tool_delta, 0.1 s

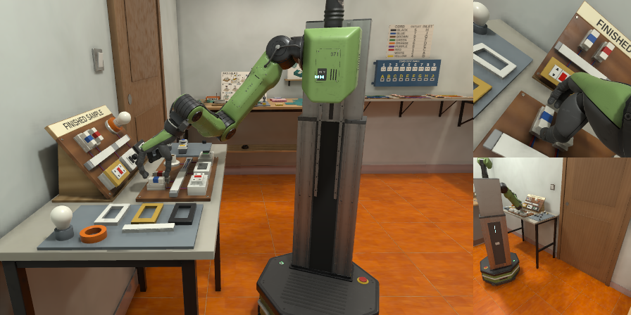R -249 338 981, -1 100 -1, -100 -1 0, 47, tips 15 15 124, 23 77 126, 6 77 125, -11 43 56. Base. Camera 1200, 0 28 96, 100 1 0

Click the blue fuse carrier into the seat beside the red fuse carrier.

R501500463498499501505t500497500i500503500m500502500r501498506 B500500500
